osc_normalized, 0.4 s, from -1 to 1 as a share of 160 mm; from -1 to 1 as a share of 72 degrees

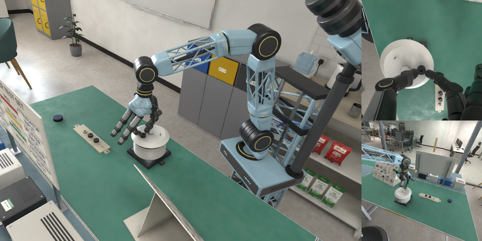R 642 -83 167, 0 0 -100, 96 30 0, 16, tips 0 -21 176, 30 124 157, 0 18 178, -30 123 159. Base. Camera 904 725 826, -39 -72 -57, -91 40 12

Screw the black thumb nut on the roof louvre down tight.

[-0.003, 0.006, -0.001, 0.000, -0.001, 0.504, 0.78, 0.000, 0.000, 0.000, 0.000, 0.000, 0.000, 0.000, 0.000, 0.000, 0.000, 0.000, 0.000, 0.000, 0.000, 0.000]
